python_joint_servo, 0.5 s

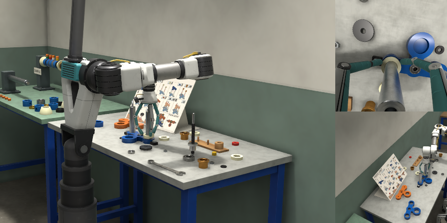R joints 101 15 -100 122 90 -80 36, 426 91 50, 0 0 -100, 33 94 0, 50, tips 0 -31 199, 28 16 199, -27 16 199. Torso joints 285. Base. Camera -894 -1839 644, 58 79 -21, 80 -59 1
arm.servo_j([1.759, 0.261, -1.746, 2.127, 1.565, -1.398, 0.625])
arm.gripper.move(0.050)
arm.move_thumb(0.000, -0.031, 0.199)
arm.move_index(0.028, 0.016, 0.199)
arm.move_middle(-0.027, 0.016, 0.199)
torso.move(0.285)
base.move(0.000, 0.000, 0.000)

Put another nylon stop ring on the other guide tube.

arm.servo_j([1.920, 0.305, -1.571, 2.111, 1.815, -1.515, 0.565])
arm.gripper.move(0.065)
arm.move_thumb(0.000, -0.039, 0.200)
arm.move_index(0.034, 0.019, 0.199)
arm.move_middle(-0.034, 0.020, 0.199)
torso.move(0.284)
